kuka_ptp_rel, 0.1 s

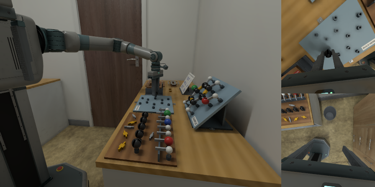R joints 121 42 -103 127 -67 83 -99, 453 -172 288, 0 0 -100, 0 -100 0, 128. L joints 88 76 -102 87 90 -76 -3, 535 615 48, 0 0 -100, -25 -97 0, 31. Torso joints 657. Base. Camera 834 -285 337, -40 87 -29, 91 42 -2

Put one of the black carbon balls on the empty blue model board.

L: PTP_REL {A1 -0.29, A2 -0.08, A3 -0.06, A4 -0.14, A5 -0.03, A6 0.34, A7 -0.04}
L: GRIP(27.8)
